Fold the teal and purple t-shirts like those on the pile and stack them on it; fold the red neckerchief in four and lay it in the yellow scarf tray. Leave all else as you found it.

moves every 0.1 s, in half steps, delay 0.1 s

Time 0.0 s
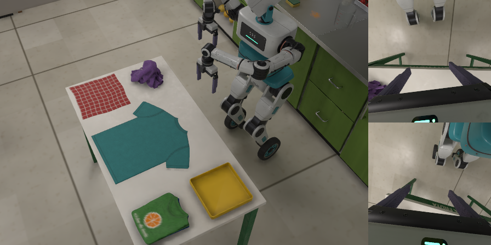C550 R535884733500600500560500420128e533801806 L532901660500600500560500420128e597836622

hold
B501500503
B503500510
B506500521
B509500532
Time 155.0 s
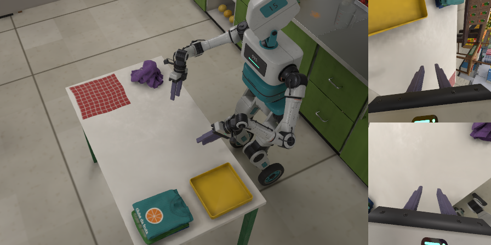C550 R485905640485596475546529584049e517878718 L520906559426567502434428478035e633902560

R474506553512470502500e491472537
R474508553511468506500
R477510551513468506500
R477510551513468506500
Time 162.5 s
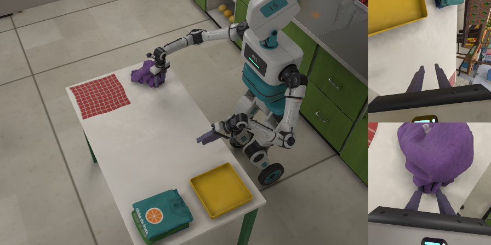C550 R460934696494600505570501572045e519877742 L520906559426567502434428478035e633903560

hold
R502508502
hold
R502506502502500500495
hold
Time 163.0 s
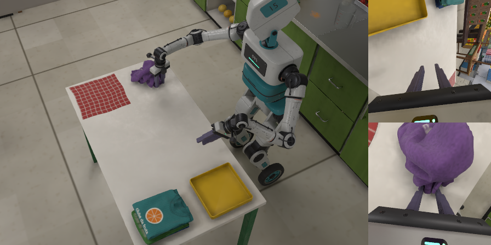C550 R460934696493600506569501572035e519877742 L520906559426567502434428478035e633903560

R502508502
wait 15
R502506502
hold
R502508502
hold
hold
hold
hold
hold
hold
hold
hold
hold
hold
hold
hold
R502506502
hold
R502508502
hold
hold
hold
hold
hold
hold
hold
hold
hold
hold
hold
hold
hold
hold
R502506502500500498495
hold
R502508502
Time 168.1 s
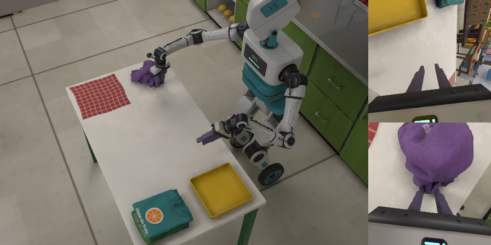C550 R460934696493600505569501572035e519877742 L520906559426567502434428478035e633903560

hold
hold
hold
hold
hold
hold
hold
hold
hold
hold
hold
hold
hold
hold
hold
hold
hold
hold
hold
hold
R502510502
hold
R502508502
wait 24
R502508502502502498495
hold
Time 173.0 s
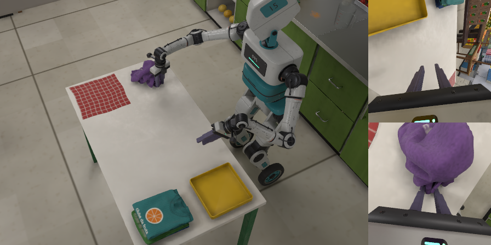C550 R460934696493600505569501572030e519877742 L520906559426567502434428478035e633903560

hold
hold
hold
hold
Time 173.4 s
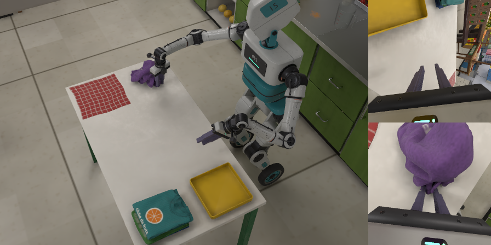C550 R460934696493600506570501571025e519877742 L520906559426567502434428478035e633903560

hold
R502506502
hold
R502508502
hold
hold
hold
hold
R502506502
hold
hold
hold
R502508502
hold
hold
hold
hold
R502506502
hold
hold
hold
R502508502
hold
hold
hold
hold
R502506502
hold
hold
hold
R502508502
hold
hold
hold
hold
R502506502
hold
hold
hold
R502508502
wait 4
R502506502500500498495
hold
hold
R502508502502500498497
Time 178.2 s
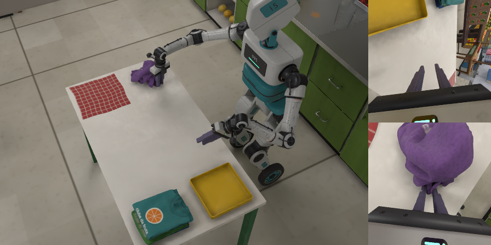C550 R460934696493600505570501571021e519877742 L520906559426567502434428478035e633903560

hold
hold
R502508502500500498497
hold
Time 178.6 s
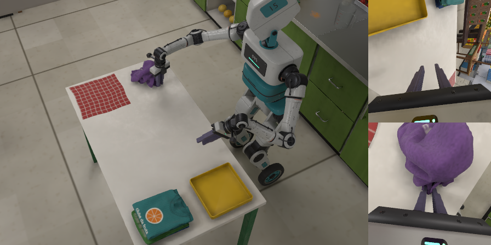C550 R460934696493600506570501571015e519877742 L520906559426567502434428478035e633903560

hold
R502506502
R502506502502500500493
R502508502502500500493
R502506502502500498495
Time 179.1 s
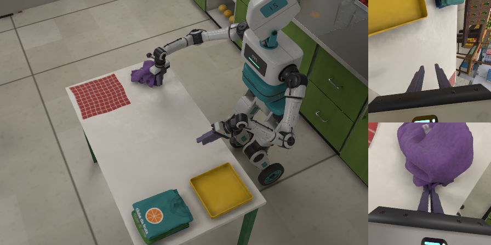C550 R460934696493600506570501571007e519877742 L520906559426567502434428478035e633903560

hold
R502508502
hold
R502506502
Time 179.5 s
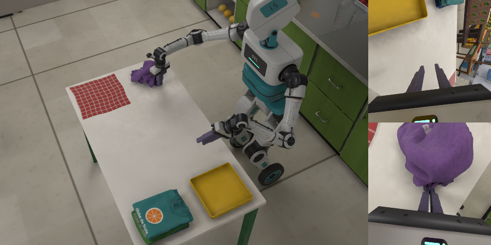C550 R460934696494600506570500571005e519877742 L520906559426567502434428478035e633903560

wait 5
R505500497498500500500
R508492489498500502500 L500498500500502502500
R509482481495502503500 L500496498499504504500
R510474475495502503500 L500496498499504504503
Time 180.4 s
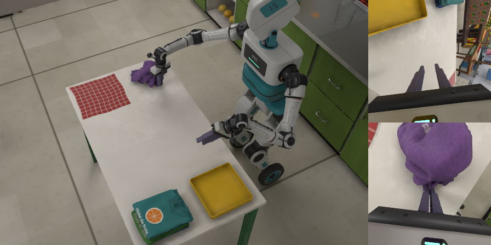C550 R461933695493600505570501571005e519877742 L520906559426567503434428478035e633903560

R512468471494502503500 L500496498499504506500
R513462465491502505500 L500494498499504506504
R516454460491502507500 L502492498499506506500
R516450456491504507500 L500490498499506508500
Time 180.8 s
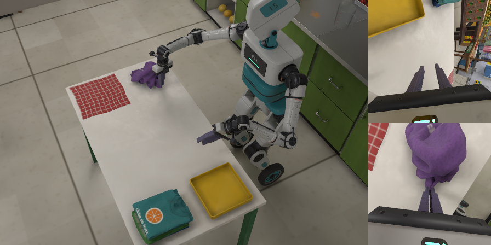C550 R463926688490599500571507570005e519876742 L520905559423564505437425480040e635903560

R519444454489504507500 L500492498499508510500
R519438450487504508500 L500490498499508510504
R517432450482504512500 L500490498499508510500
R515432450478504513500 L502490500499508510500
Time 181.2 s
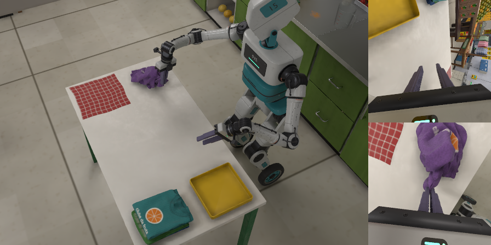C550 R467914678483598493572517567005e518875741 L520903558419559509441421485043e638903559

R513432449476504515500 L502490498499508510500
R513430449474504514500 L500488498497510510504
R511428451473504516500 L500490498499510510500
R511426453473504516500 L502490498499508510500
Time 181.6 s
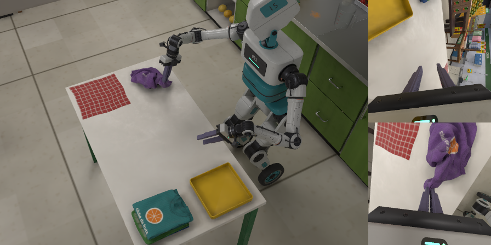C550 R470898667472593477571537560005e518873741 L521900558416553513446416490047e641904559

R511426453471504516500 L502490498499508510500
R511424453471504516500 L500490498499508510503
R508422455473504518500 L500490498499508510500
R508422457473504518500 L502490498499508510500
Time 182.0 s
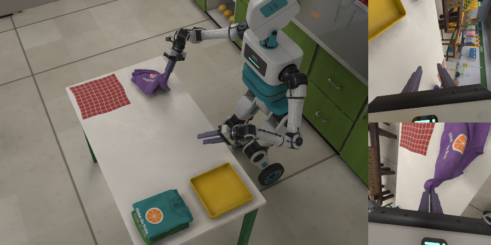C550 R473882657460582460567557548005e517873740 L521898558413546518452412494050e643904560

R508420457473502516500 L502488498498508512500
R508420459473502516500 L502488498499508510504
R507418463477502519500 L502490498499510510500
R507418463483502520500 L503490496499510510500
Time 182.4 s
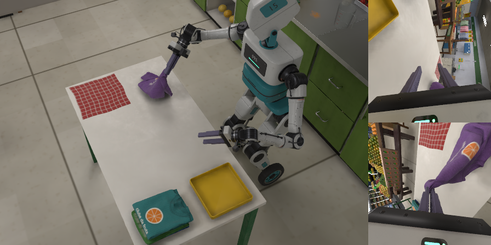C550 R474864647449567446560573533005e516871737 L521896557411540523459409498054e645905560

R505418462487500520500 L502490498499508510500
R503418462489500521500 L502488498499508510504
R503416464489500519500 L502488498498508512500
R503414464489500519500 L502488498498508512500
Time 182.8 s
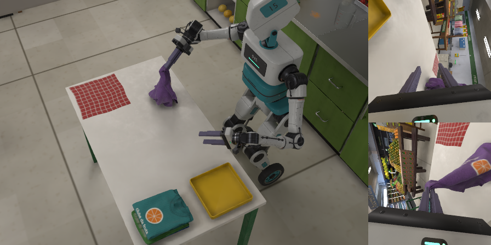C550 R475846639440552440548584525005e514866730 L522893557410533529466406502058e645905561

R503412466489500521500 L502490498499508510500
R502412468489500521500 L502490498497508510504
R502412472489500521500 L502488498499508510500
R504412474489500521500 L502488498499510510500
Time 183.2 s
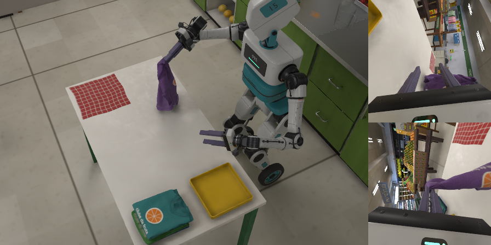C550 R476827631433539437536592518005e512858722 L522891556410526534474404505062e644906562

R505410478489500521500 L502490498499510510500
R506410483489500519500 L502490498499508510503
R506412485490500517500 L502488498499508510500
R506414487492500515500 L502490500499508510500
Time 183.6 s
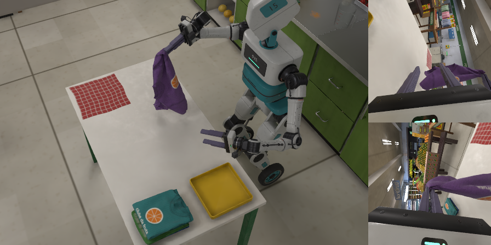C550 R477807627429524434522597511005e512849716 L523888556411520540482402507065e642907563

R506420489492500515500 L502492498499508508500
R505428491492500515500 L504492499499506508503
R503436492494500511500 L502492498499506506500
R503444494495500509500 L502494500499506506500
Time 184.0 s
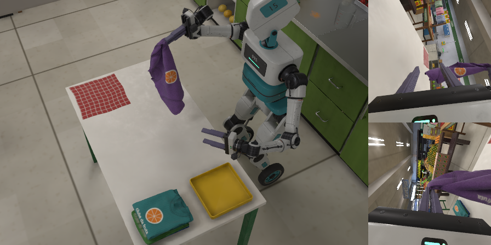C550 R478789624427513433512599506005e513841712 L524886556412514545489401509068e640907563

R505452495495500509500 L502494500497504506500
R503460496495500509500 L502496500499504504500
R500468498 L500496498
R500476500497500504500 L500498498500502502500
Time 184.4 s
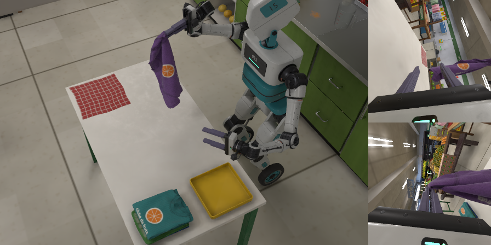C550 R479779623426506433506600502005e514836710 L524885556413511548493401511068e639907563

R502486500
R502496500499500504500
hold
hold
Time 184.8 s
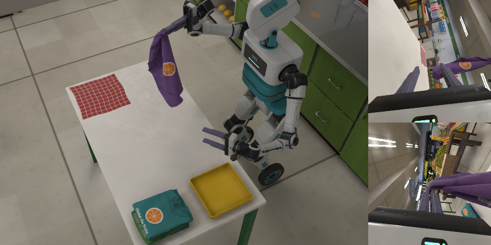C550 R479775623426504433503600502005e515834709 L524885555414510549494401511068e638907563

hold
hold
hold
hold
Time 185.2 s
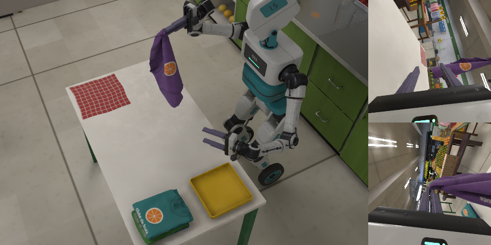C550 R479775623426503433503600502005e515834709 L524885555414510549494401511068e638907563

hold
hold
hold
hold
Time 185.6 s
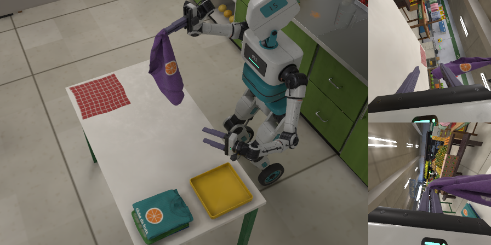C550 R479776623426503433503600502005e515834709 L524885555414510549494401511068e638907563

hold
hold
hold
hold
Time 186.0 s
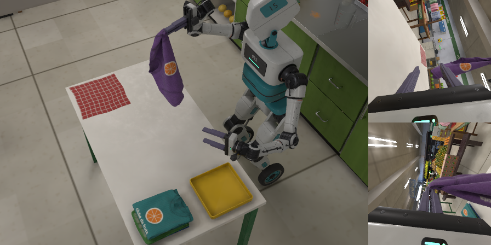C550 R479776623426503433503600502005e515834709 L524885555414510549494401511068e638907563

hold
hold
hold
hold
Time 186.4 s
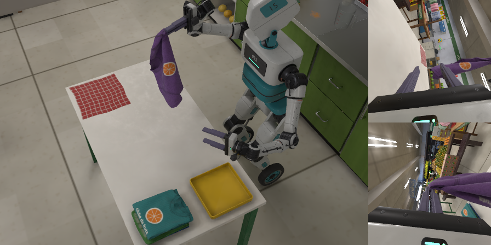C550 R479776623426503433503600502005e515834709 L524885555414510549494401511068e638907563

hold
hold
hold
hold
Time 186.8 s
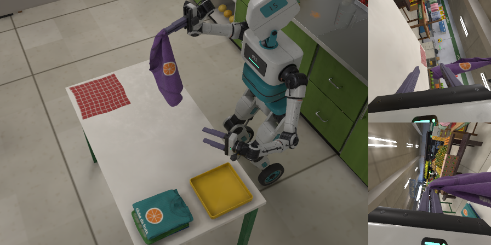C550 R479776623426503433503600502005e515834709 L524885555414510549494401511068e638907563

hold
hold
hold
hold
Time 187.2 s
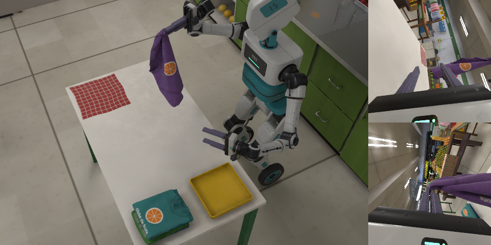C550 R479776623426503433503600502005e515834709 L524885555414510549494401511068e638907563

hold
hold
hold
hold
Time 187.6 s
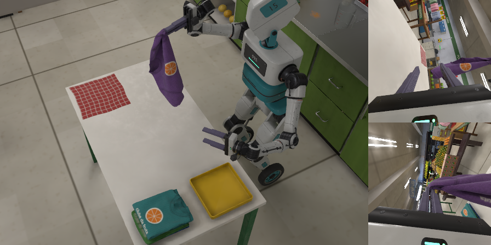C550 R479776623426503433503600502005e515834709 L524885555414510549494401511068e638907563

hold
hold
hold
hold
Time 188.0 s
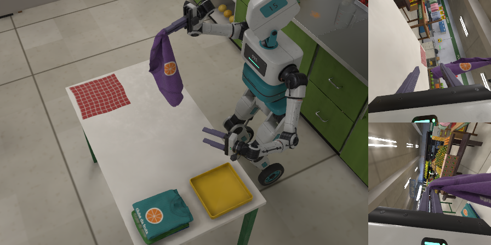C550 R479776623426503433503600502005e515834709 L524885555414510549494401511068e638907563

hold
hold
hold
hold
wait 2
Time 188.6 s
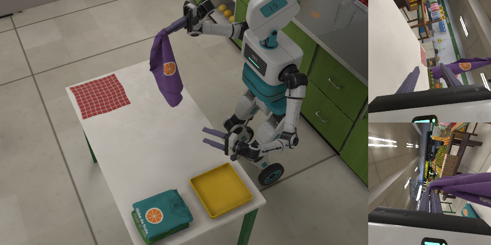C550 R479776623426503433503600502005e515834709 L524885555414510549494401511068e638907563

hold
hold
hold
hold
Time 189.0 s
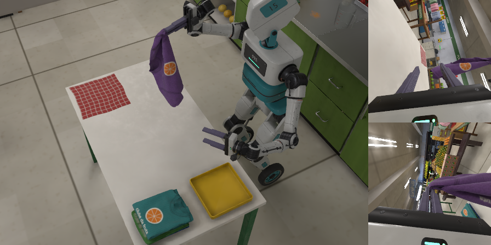C550 R479776623426503433503600502005e515834709 L524885555414510549494401511068e638907563

hold
hold
hold
hold
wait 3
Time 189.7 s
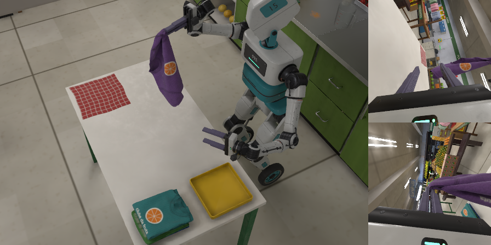C550 R479776623426503433503600502005e515834709 L524885555414510549494401511068e638907563

hold
hold
hold
hold
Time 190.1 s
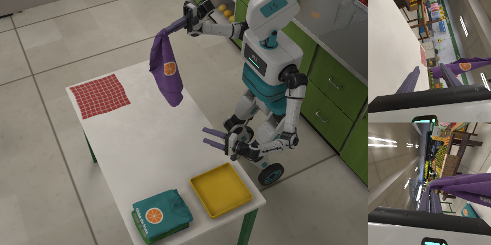C550 R479776623426503433503600502005e515834709 L524885555414510549494401511068e638907563

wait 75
R502498498500498500500 L500500502502500498500
R505498497500494500500 L501502506507500495500
R509498495500490500500 L503504508509500491500
R511498495500488500500 L505504509514500488500
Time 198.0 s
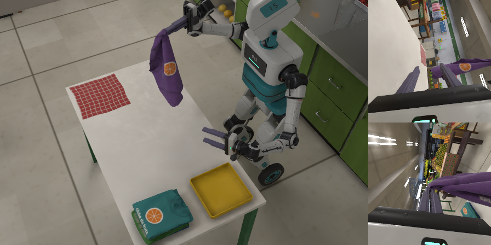C550 R480775622428504431503600502005e515834709 L524885556414511549492401507068e639907563

R513498496500486500500 L505506511518500484500
R515500494500482500500 L506506515521500483500
R517498492500480500500 L506506517523500479500
R519496493500478500500 L506508517523500477500
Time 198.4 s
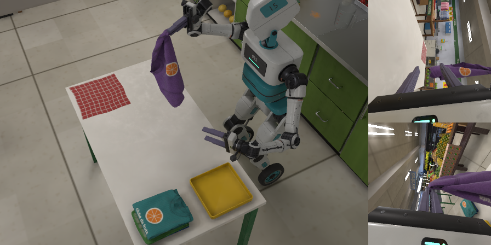C550 R483775621437504423504600503005e514836711 L525886559415514551479402493068e640906562

R521498493500478500500 L508508517525500477500
R521500495500478500500 L508508517525500479497
R521498495498478500500 L507506519525502479500
R521498497500478500500 L507506519525502477500
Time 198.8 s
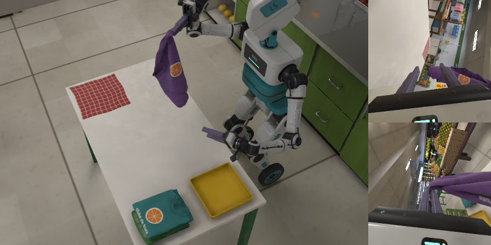C550 R487775619450505413504600503005e513838712 L527888563418519554463410475068e642905561

R520498499500478500500 L508506517525500477500
R520498499500476500500 L508506517525500477500
R520500501500476500500 L507508519525500477500
R518500501500478500500 L507506519525500477500
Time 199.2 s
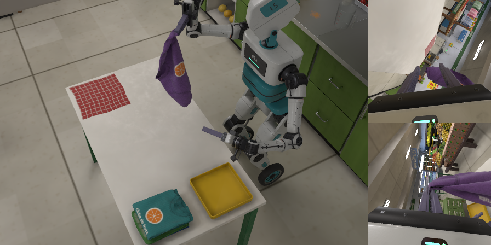C550 R492775619466505406504600504005e513840713 L529889567422522559448425459065e642904560

R520498503500478500500 L507506519525500477500
R522498503500478500500 L508506517525500479497
R522500503500478502500 L508506517525502479500e505492495
R520500503500478502500 L507506519525502477500
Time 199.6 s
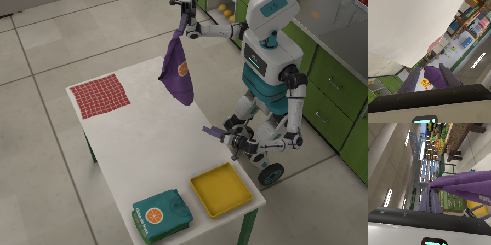C550 R496774620482505402503600505005e513841713 L530891571426523563437444446065e643904559

R520500503502478500500 L508506517525500477500
R522500505502478500500 L507506519525500477500
R523500505500478500500 L507506519525500477500
R520500505500478500500 L508504517525500479500
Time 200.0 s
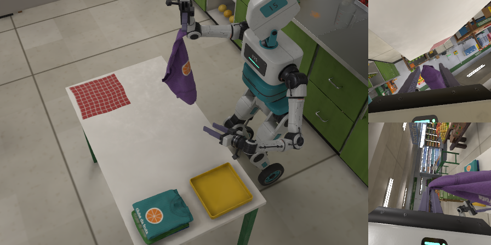C550 R501774620499506400502600506005e513841711 L532892575430523568429468437062e644903559

R518500504500480500500 L508506517523502479500
R519500507500482500500 L506506515521502481497
R515500506500484500500 L504502513518500484500
R511500506500486500500 L505502511514500488500
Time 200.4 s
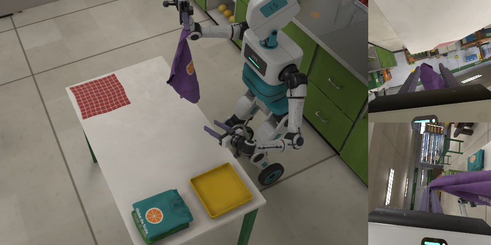C550 R505775622514506401501600507005e513841709 L533893579434521572426490434062e644903559

R510498503500490500500 L503502508509500491500
R508500501500494502500 L503502505507500493500
R504500501 L502500502505500497500
hold
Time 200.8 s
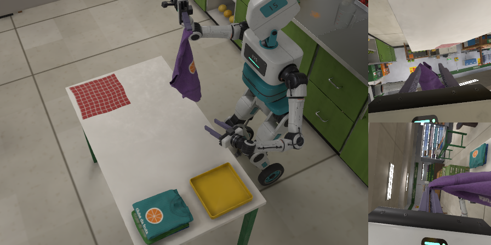C550 R507775622521506402500600507005e514840708 L534893580435520573425500433059e644903559

hold
hold
R500500500500500500500
hold
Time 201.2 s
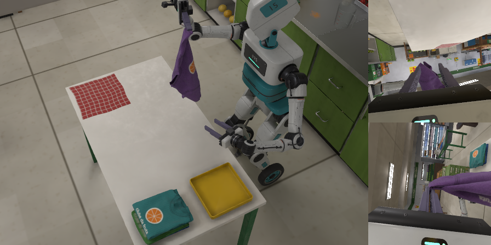C550 R507775622521506402500600507005e514840708 L534893580435520573425500433059e644903559

hold
hold
hold
hold
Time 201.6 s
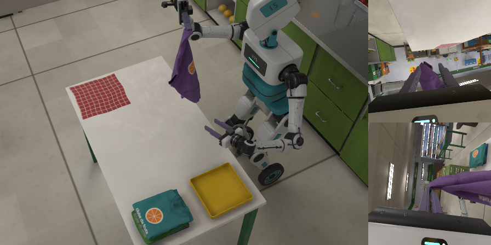C550 R507775622521506402501600507005e514840708 L534893580435520573425500433059e644903559

hold
hold
hold
hold
